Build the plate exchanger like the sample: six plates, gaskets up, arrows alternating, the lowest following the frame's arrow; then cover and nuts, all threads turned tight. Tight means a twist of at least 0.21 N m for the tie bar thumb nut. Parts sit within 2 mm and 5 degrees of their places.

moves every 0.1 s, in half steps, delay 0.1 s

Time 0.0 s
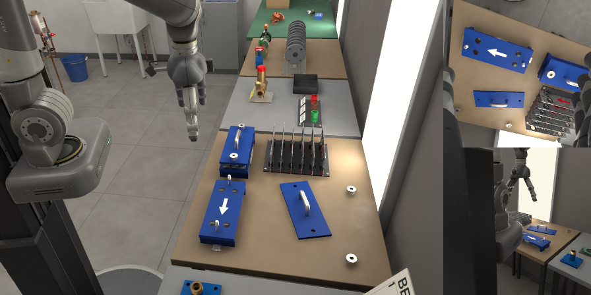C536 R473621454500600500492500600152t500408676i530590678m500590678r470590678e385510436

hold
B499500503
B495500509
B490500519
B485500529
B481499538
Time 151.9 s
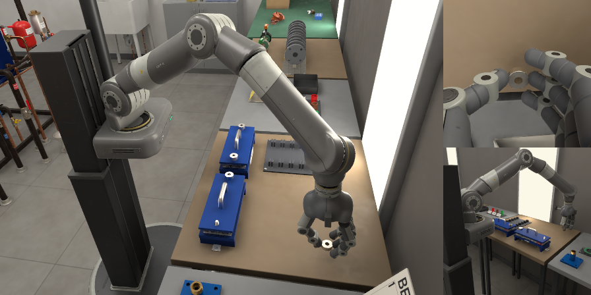C536 R553685398509600498597490480023t500478675i530517677m500524678r470517677e486567460

R376464527502476500500t500511496i500498499m500487496r500497499
R376462527502476502500
R374462525502476502500i500498500m500485496r500498500
R376464525502476500500
R378464525500478500500
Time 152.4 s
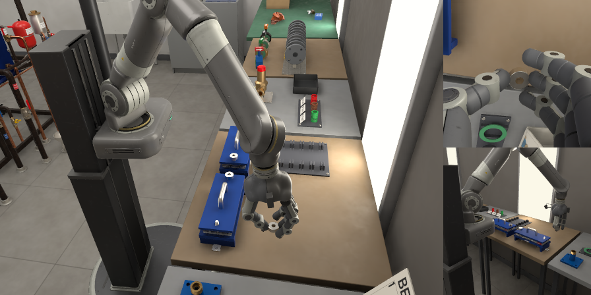C536 R519675406511599500599489502022t500479675i530514676m500525679r470514676e462544465

R386472524500480500500
R403482522502482500500
R428498513502486502500
R453510506502490502500
R477514503t500511497i500499500m500484495r500499500
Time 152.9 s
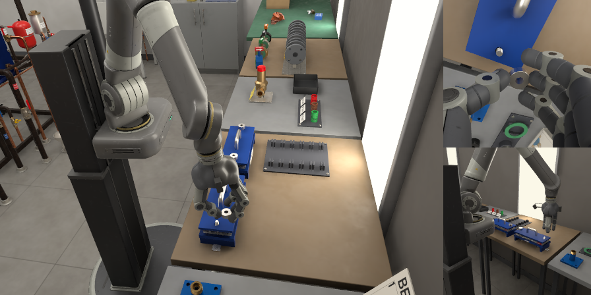C536 R490669412512599502597488520022t500479675i530513676m500525679r470513676e442533472

R492514501
Rt500509497i500501500m500485495r500501500
Rt500504499i500503501m500487496r500503501
Rt500503499m500488496r500504501
R500500500
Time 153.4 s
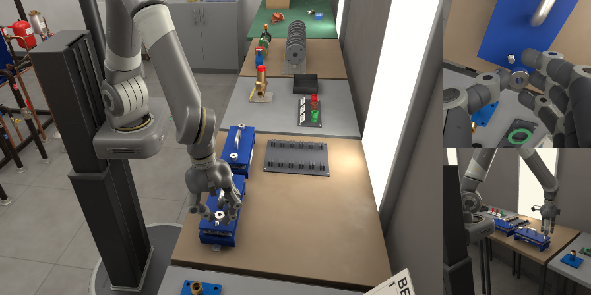C536 R487672413512599503597488522023t500479675i530514676m500525679r470514676e442533471

hold
R500502502i500501500
R498506504
R493510507
R491512509
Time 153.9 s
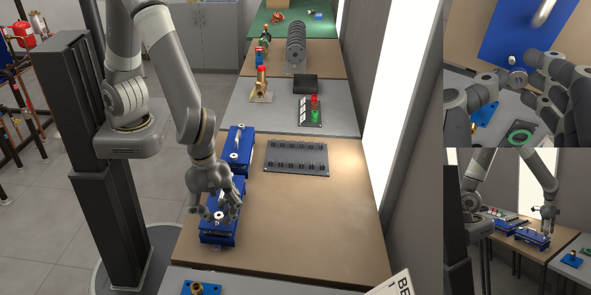C536 R487673413511599503597488522023t500477676i530516677m500523679r470516677e442534470

R491514509
R493516507
R496516503
R498512502
R500510500
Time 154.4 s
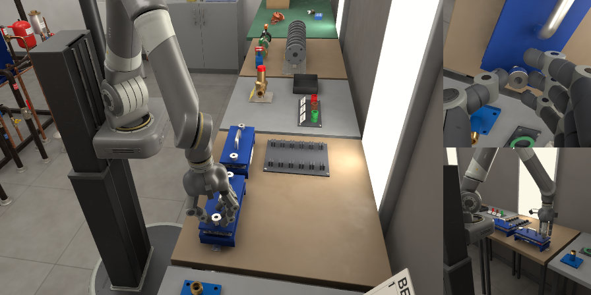C536 R485677415511599503597488522023t500477676i530516677m500523679r470516677e443534469

R500508500
R500506500
Rt500507498i500499500r500499500
Rt500508498m500488497
Rt500510497i500498499m500487496r500498499
Rt500511496i500498499r500498499
R500504498t500512496i500497499m500485496r500497499
R500504498500506500500t500515495i500496499m500484495r500496499
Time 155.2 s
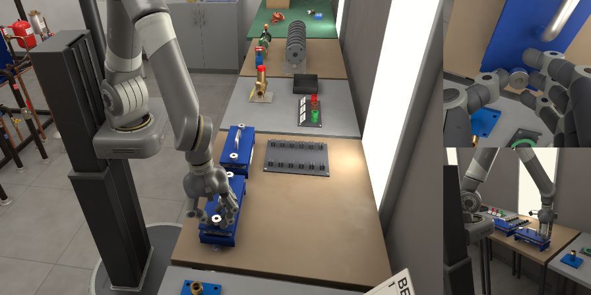C536 R485678415512599503597488522022t500478676i530514676m500524679r470515676e443535468

R502504498504540502500t500517494i500496499m500482494r500496499
R502504498507576507500t500516494
R504504498507592509500t500514495
R504504498505596509500t500512495m500484495
R504504498505598509500t500510496i500501500r500501500e540508523
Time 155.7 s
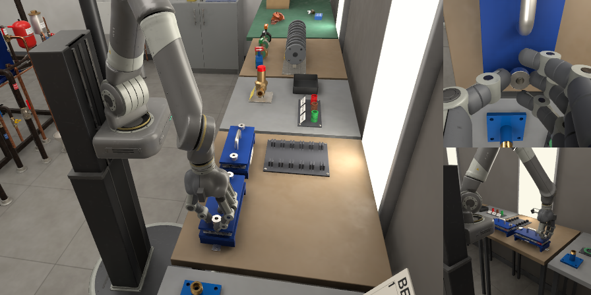C536 R485678415509600502596492474022t500480675i530510675m500525679r470511675e447535471

R504504498503598508500t500510497i500502501m500485496r500502501
R504504498503596506500t500509497m500484495
R504502498501598506500
R504504498501600508500i500501500
R504504500499604506500r500501500
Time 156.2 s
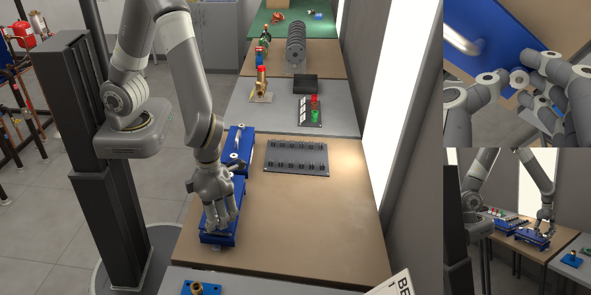C536 R485678415503600500536499407022t500479676i530512676m500524679r470512676e456537477

R502502498500610502500
R502502498500614500500
R502504498500616500500e548524532
R502504498500616500500
R500504498500616500500t500511496r500499500
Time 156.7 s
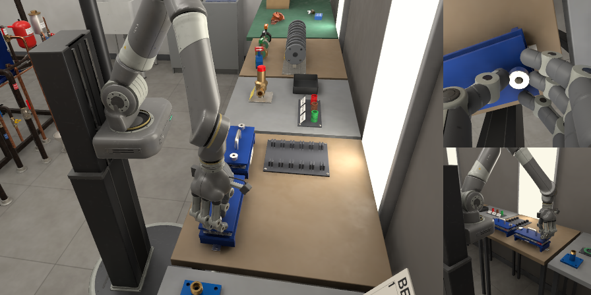C536 R486679415500600500429500430022t500479676i530512676m500524679r470513676e470543487

R500504498500616500500
R500502498500616500500
R500504498500616500500t500506498m500492498
R498504498500616500500t500499500m500499500r500501500
R498502500500590500500t500498500i500502500m500501500r500502500
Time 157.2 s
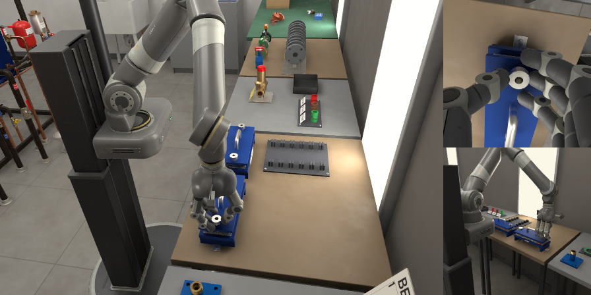C536 R486679415500600500405500532023t500478676i530512676m500524679r470512676e485554497

R496500503500542500500t500497500i500503500m500503500r500504500
R496498503500484500500t500497500i500505500m500504500r500505500
R496498502500428500500t500495500i500510501m500505500r500510501
R498498500500396500500t500495499i500510501m500501499r500510501
R500496498500386500500t500496499i500508501m500499499r500508501
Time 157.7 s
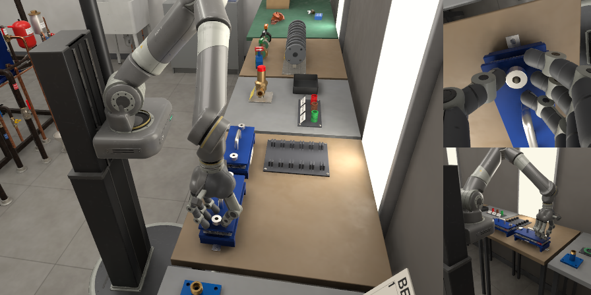C536 R485679415499600500407500536032t500473676i530518676m500528679r470518676e483553496

R500494498500384500500t500498500i500504501r500504501
R502492500500384500500t500500501i500502501m500499500r500502501
R502490500500386500500t500501500i500502501
R500492500500386500500t500501500
R500496498500386500500r500501500
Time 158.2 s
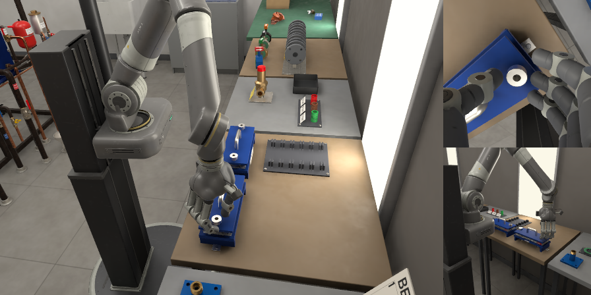C536 R486677415500600499427500432034t500470676i530526678m500527678r470526678e468542487

R502498498500386502500
R502500500500386502500
R502502502500386500500
R500504500502388500500
R500508500502390500500
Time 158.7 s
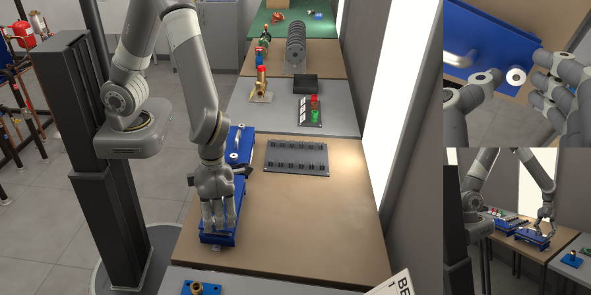C536 R486677415500600499529499404034t500470676i530527678m500527678r470527678e458537479

R500508500500392500500
R500506502500392500500
R500504502500392502500t500505500i500495500m500495500r500495500
R500502500500392502500
R500500500500404500500t500505500i500495500m500495500r500495500
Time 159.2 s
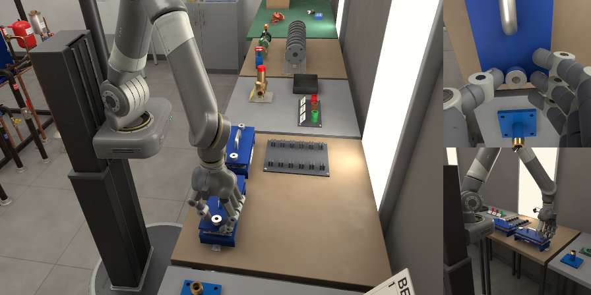C536 R486678415500600499598500479032t500471676i530526678m500526678r470526678e452536472

R496502500500446500500t500501500i500500499m500500499r500501500
R496504500500500500500t500507497i500498499m500498499r500498499
R498504502500556500500t500514495i500494498m500493498r500494498
R498502502500594498500t500519492i500491497m500490497r500491497
R500500502500608498500t500519492i500491497m500488496r500491497e526504521
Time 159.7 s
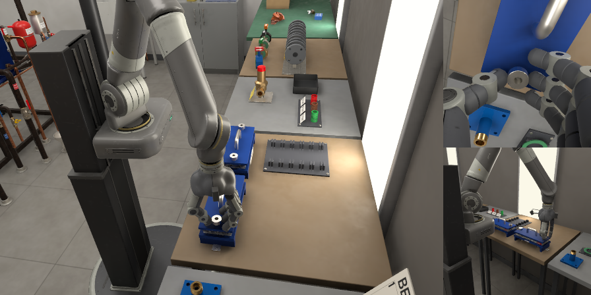C536 R485679415500600499600500504023t500477675i530520677m500524678r470521677e450536471

R502500502500610500500t500515493i500496498r500496498
R504498500500610500500t500515495i500497500m500485496r500497500
R504498500500612500500t500512496i500499501r500499501
R504500500500612500500i500500501m500486496r500500501
R504500498500614500500t500509497i500502501m500489497r500502501
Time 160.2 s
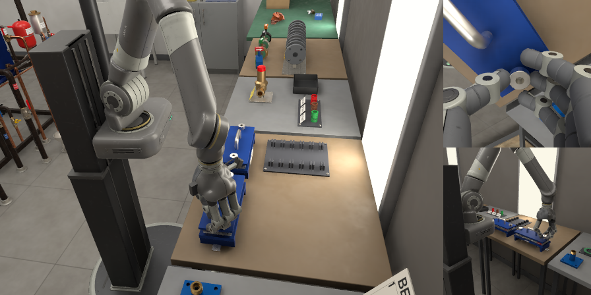C536 R485679415500600500553500415022t500480674i530512675m500525678r470513675e457537477

R504500498500616500500t500506498i500503501m500491498r500503501
R504500498500616500500t500504499i500504501m500492498r500504501
R502500498500614500500t500503499i500504501m500493498r500504501
R502500498498614500500t500502499
R502502498498614500500i500502501m500492498r500502501e550528536
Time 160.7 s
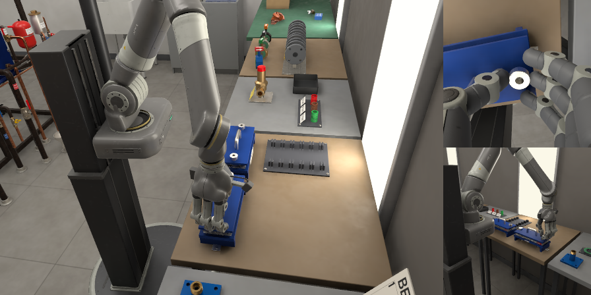C536 R486679415500600500448500415023t500479675i530516676m500525678r470517676e467541484

R500502498500614498500t500504499m500491498
R500500498500614498500t500506498i500499500r500499500
R500500498500614500500
R500502498500614500500t500507498m500491497
R500502498500610500500t500505499m500493498
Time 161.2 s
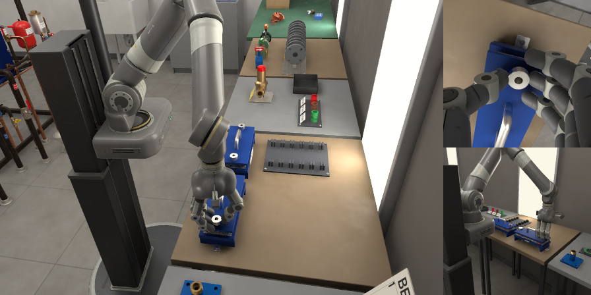C536 R486679415500600500402500520023t500478675i530517677m500524678r470517677e483553496

R498498500500570500500t500502499m500497499
R496498503500518500500t500499500i500501500m500501500r500501500
R494498503500458500500t500498500i500503500m500502500r500503500
R496498502500410500500t500497500i500504500m500503500r500504500
R498498500500388500500t500497499i500505500m500504500r500505500
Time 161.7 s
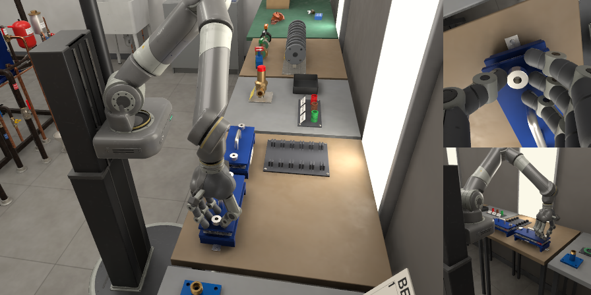C536 R486679415500600499412500547026t500475676i530518677m500525678r470518677e485555498

R498496500500382502500m500502500
R500492500500384502500t500498500
R502490498500386500500t500499500
R500492498500386500500i500503501m500499500r500503501
R500494498500386500500i500504501r500503501
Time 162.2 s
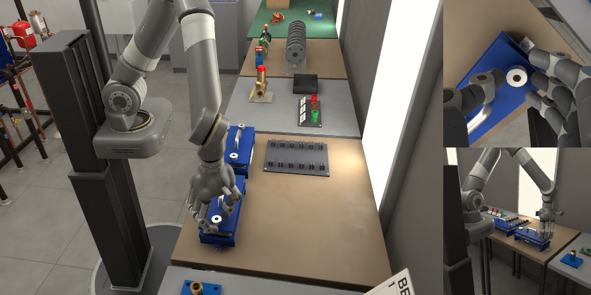C536 R486677415500600499418499442033t500472675i530522677m500528678r470523677e470543488

R502496500500386500500t500499501r500503501
R502498500500386502500
R500500500500386502500
R500502500502386500500i500501500r500501500
R500506500502388500500
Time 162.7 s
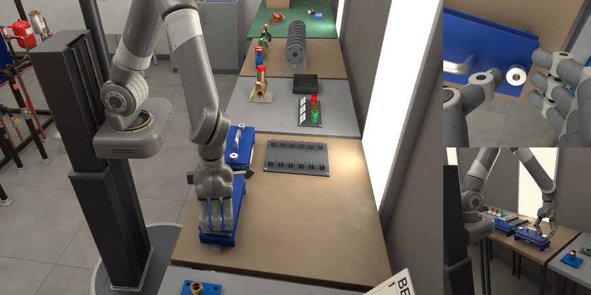C536 R486677415500600499516499401033t500471676i530526678m500527678r470526678e459538480

R500508500500390500500
R502508502500392500500
R500506500500392500500t500502500i500499500m500498500r500498500
R500502500500392502500t500506500i500496500m500495500r500495500
R500500500500392502500m500495500r500495500
